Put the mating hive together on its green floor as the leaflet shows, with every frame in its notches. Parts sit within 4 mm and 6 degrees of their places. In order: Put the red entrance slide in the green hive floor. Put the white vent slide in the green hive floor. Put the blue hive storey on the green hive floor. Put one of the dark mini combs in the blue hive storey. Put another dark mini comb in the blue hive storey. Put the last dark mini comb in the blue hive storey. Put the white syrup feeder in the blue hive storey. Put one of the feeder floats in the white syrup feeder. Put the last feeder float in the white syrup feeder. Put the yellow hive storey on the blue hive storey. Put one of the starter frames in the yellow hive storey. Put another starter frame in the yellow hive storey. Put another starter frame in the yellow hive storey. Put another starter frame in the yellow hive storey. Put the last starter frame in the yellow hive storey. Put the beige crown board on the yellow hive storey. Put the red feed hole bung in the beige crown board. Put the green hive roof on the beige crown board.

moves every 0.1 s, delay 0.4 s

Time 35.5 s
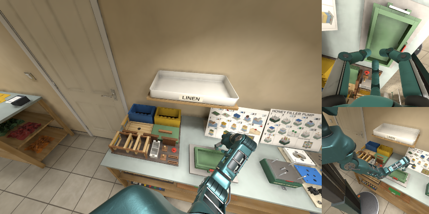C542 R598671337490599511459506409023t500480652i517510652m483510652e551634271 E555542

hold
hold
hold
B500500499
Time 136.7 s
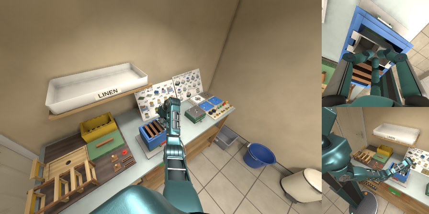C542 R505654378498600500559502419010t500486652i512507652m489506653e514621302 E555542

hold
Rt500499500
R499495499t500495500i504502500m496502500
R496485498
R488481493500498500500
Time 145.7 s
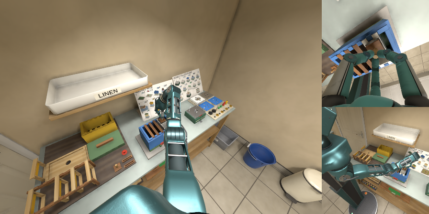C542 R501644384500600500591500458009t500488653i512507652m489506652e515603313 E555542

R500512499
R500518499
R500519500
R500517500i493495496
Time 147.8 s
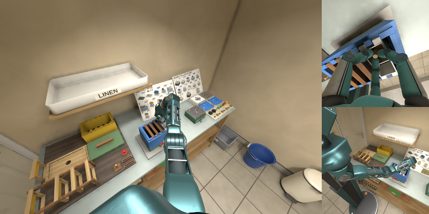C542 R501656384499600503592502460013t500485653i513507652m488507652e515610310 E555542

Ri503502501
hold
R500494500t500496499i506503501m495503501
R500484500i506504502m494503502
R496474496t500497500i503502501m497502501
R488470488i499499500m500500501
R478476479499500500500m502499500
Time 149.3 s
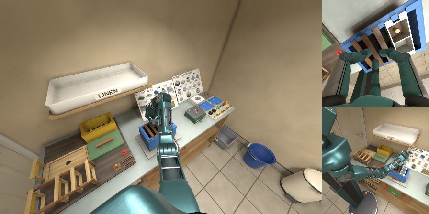C542 R485646368499600503592502460021t500481653i517510653m484509653e506621302 E555542

R461508463
R461508463
R461507463499500500500
R461508462
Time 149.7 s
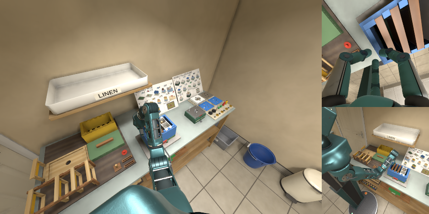C542 R468649352499600502591502459021t500481653i516509653m484509653e497631292 E555542

R461508462
R462510464499500500500
R464513465
R469521470
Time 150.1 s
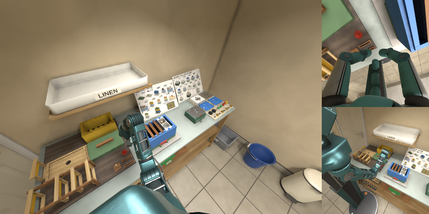C542 R452652336499600501591501459021t500481653i516509653m484509653e489637281 E555542

R477532477
R486537486
R494536494
R498531499
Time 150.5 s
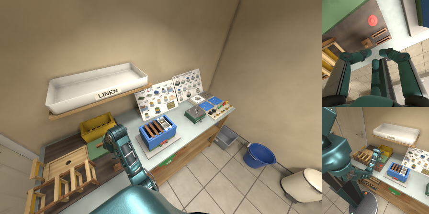C542 R435657320500600500591500459021t500481653i516509653m484509653e483640272 E555542

R500525500
R500516500
R500507500
R500501500500501500500
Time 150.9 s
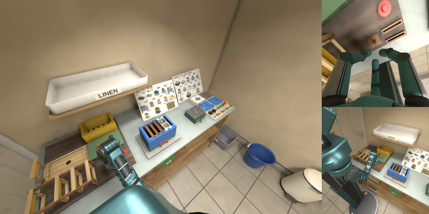C542 R429671313500600500591500459021t500481653i516509652m484509653e485644263 E555542

hold
hold
R499504502
R498509503
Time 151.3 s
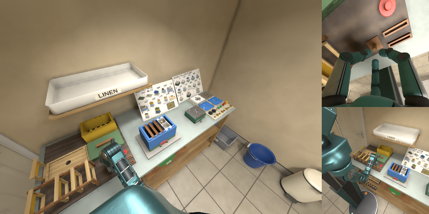C542 R428678313500600500591500459021t500481653i516509653m484509653e487646261 E555542

R499511502
R499510500
R500509500
R500508500
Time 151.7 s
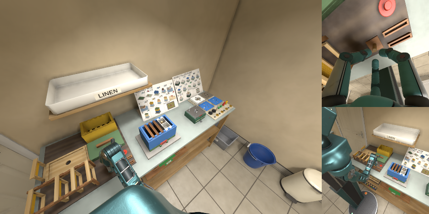C542 R428679313500600500591500458021t500481653i516509652m484509653e486646261 E555542

R500505500
hold
hold
hold
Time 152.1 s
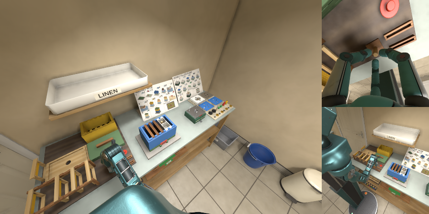C542 R428683314500600500591500458021t500481653i516509652m484509653e487646261 E555542

Rt500506500i496497500m505497500
hold
Rt500506500i495497500m505497500
Rt500506500i495497500m505497500
Rt500501500i499500500m505497500
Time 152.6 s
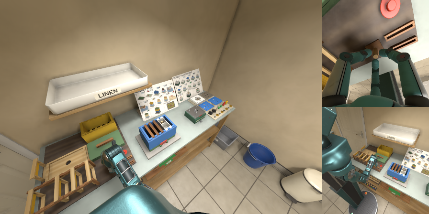C542 R428685314500600500591500458021t500481653i516509653m484509653e487646260 E555542

Rt500503498i496498498m504498498
Rt500506496i492495495m508496495
R501501500t500505497i494496496m505497496
hold
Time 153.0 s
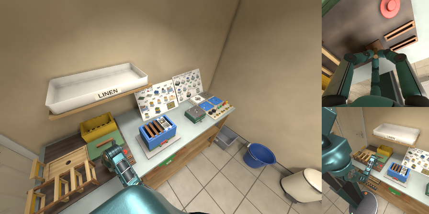C542 R428684314500600500591500458010t500487654i512507653m489507654e487646260 E555542

Ri495497497
hold
hold
R500488500
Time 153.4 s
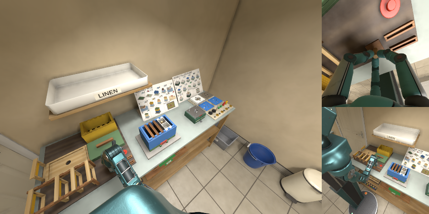C542 R428685314500600500591500458009t500487653i512507652m489506653e487646260 E555542

R500475500
R500461500
R501452501
R505447504500501500500
R511448508t500505498i494496497m506497497
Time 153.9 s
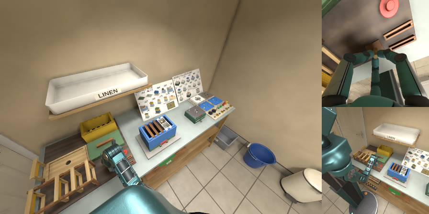C542 R428681314500600500591500458009t500487652i512507652m489506653e487646261 E555542

R522455516i493496496m507496496
R532465524t500506497i493495496
R539476529t500505498i494496497m506497497
R543484531t500504499i495497498m505497498
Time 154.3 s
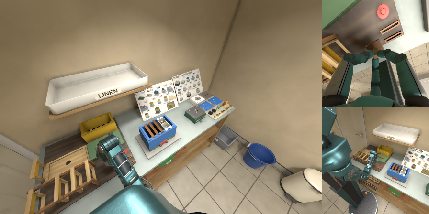C542 R429661315499600500590501457009t500487652i512507652m489506653e483642266 E555542

R544489532
R544490532t500504498m505497497
R544490532i495496497
R544490531
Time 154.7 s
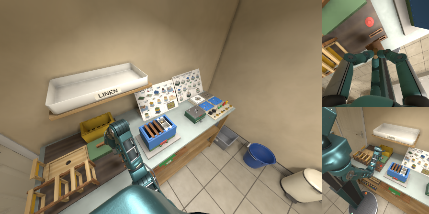C542 R443648325499600500590501457009t500488652i512507652m489506652e483637277 E555542

R544489532
R544489532
R544490532
R544490531
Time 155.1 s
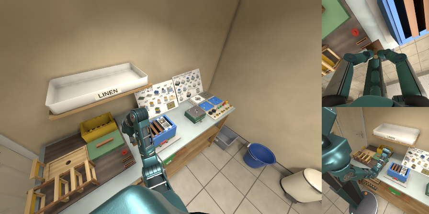C542 R462643339499600500590500457009t500487653i512507653m489506652e492634287 E555542

R544489532
R544489532
R543490531
R541494529
